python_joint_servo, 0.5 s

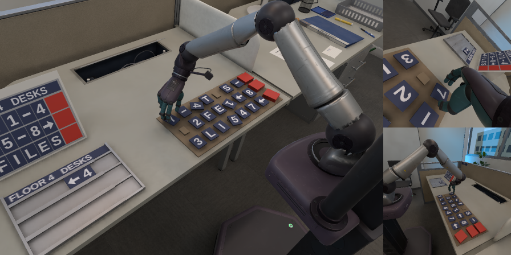R joints -18 58 0 71 41 65 -122, 535 269 51, -1 0 -100, -46 89 0, 48, tips 15 15 124, 23 79 126, 7 78 125, -10 40 66, -21 39 60. Torso joints 630. Base. Camera -141 657 794, 56 -41 -72, -49 -86 10
arm.servo_j([-0.311, 1.012, 0.003, 1.245, 0.714, 1.131, -2.133])
arm.gripper.move(0.048)
arm.move_thumb(0.015, 0.015, 0.124)
arm.move_index(0.023, 0.079, 0.126)
arm.move_middle(0.007, 0.078, 0.125)
arm.move_ring(-0.010, 0.040, 0.066)
arm.move_little(-0.021, 0.039, 0.060)
torso.move(0.630)
base.move(0.000, 0.000, 0.000)

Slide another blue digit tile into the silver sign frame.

arm.servo_j([-0.301, 1.059, 0.018, 1.240, 0.722, 1.087, -2.159])
arm.move_ring(-0.010, 0.040, 0.065)
arm.move_little(-0.021, 0.039, 0.059)
